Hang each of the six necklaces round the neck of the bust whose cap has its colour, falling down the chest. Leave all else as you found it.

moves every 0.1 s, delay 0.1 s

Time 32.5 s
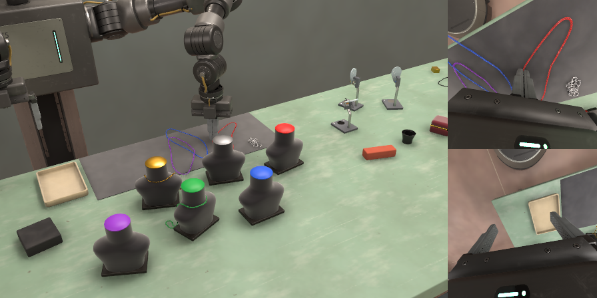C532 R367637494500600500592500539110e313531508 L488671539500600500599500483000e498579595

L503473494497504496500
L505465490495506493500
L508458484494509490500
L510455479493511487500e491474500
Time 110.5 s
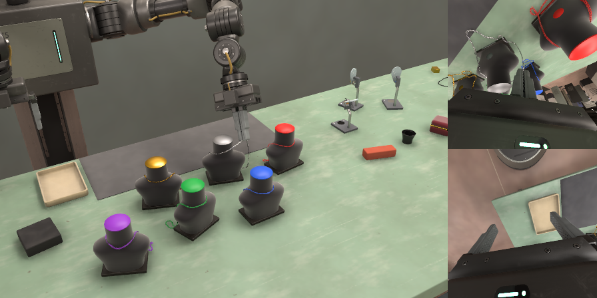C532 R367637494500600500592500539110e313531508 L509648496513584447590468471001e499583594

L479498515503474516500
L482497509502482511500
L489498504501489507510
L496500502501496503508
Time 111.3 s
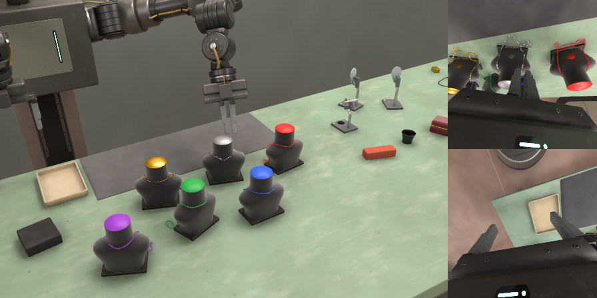C532 R367637494500600500592500539110e313531508 L501647503510589455599492507008e499582594

hold
hold
hold
hold
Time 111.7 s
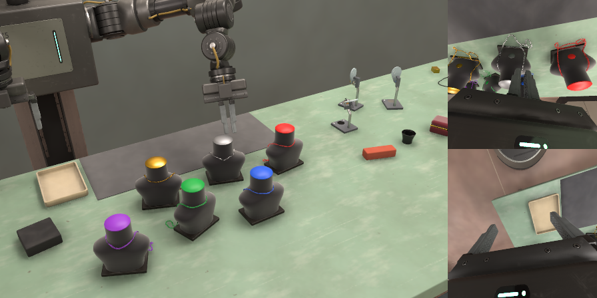C532 R367637494500600500592500539110e313531508 L501647503511589455599492507008e499582594

hold
hold
hold
hold
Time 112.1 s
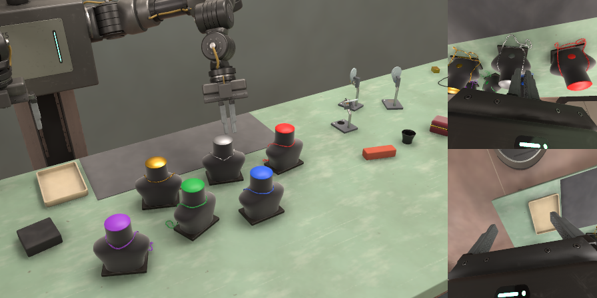C532 R367637494500600500592500539110e313531508 L501647503511589455599492507008e499582594

hold
hold
L500500500
hold
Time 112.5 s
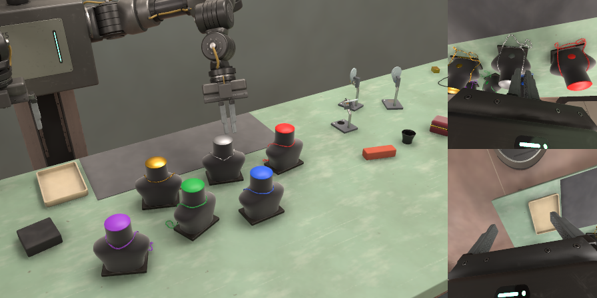C532 R367637494500600500592500539110e313531508 L501647503511589455599492507008e499582594

hold
L499499500
L499496501500500500508
L498488502
L496480504500500500518
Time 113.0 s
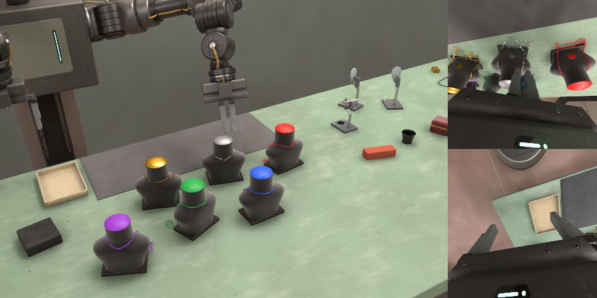C532 R367637494500600500592500539110e313531508 L501646503511589455599492507008e499582594

L491470509
L487464516500500500511
L480462523e496475520
L475465528500500500506e493469525
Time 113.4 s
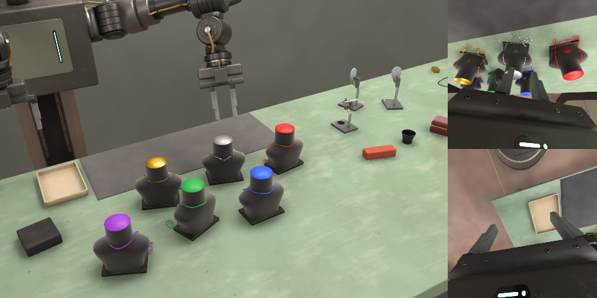C532 R367637494500600500592500539110e313531508 L498635506511589455599492507035e498578597

L473468531e492469527
L474473531501500500504e492476525
L478479525e493480521
L484486518501500501500e494485515
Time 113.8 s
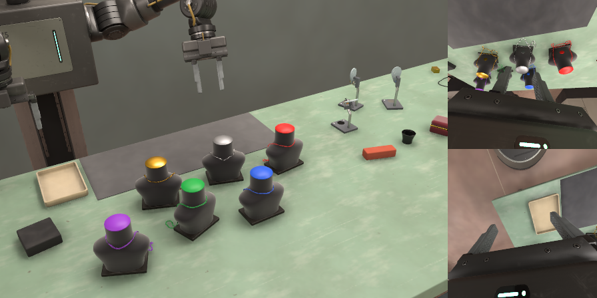C532 R367637494500600500592500539110e313531508 L488622518511588454599491507045e496566608

L491492510e496490509
L495496505
hold
hold
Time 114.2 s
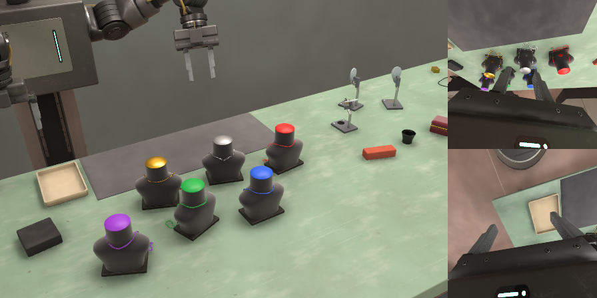C532 R367637494500600500592500539110e313531508 L483618524510589455599492508045e494562613

hold
hold
hold
hold
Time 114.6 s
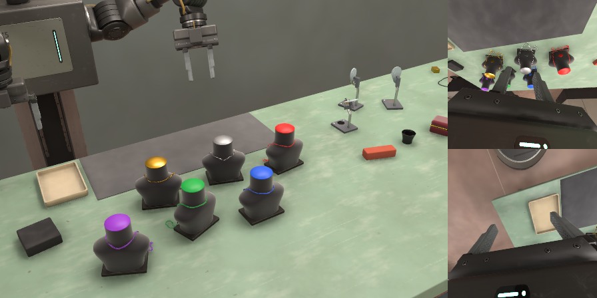C532 R367637494500600500592500539110e313531508 L483618524510589455599492507045e494562612

hold
hold
hold
hold
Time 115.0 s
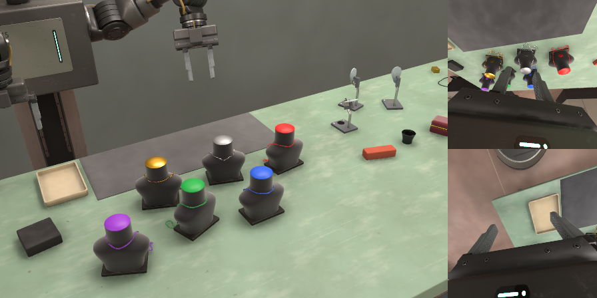C532 R367637494500600500592500539110e313530508 L483618524510589455599492507045e494562612

done
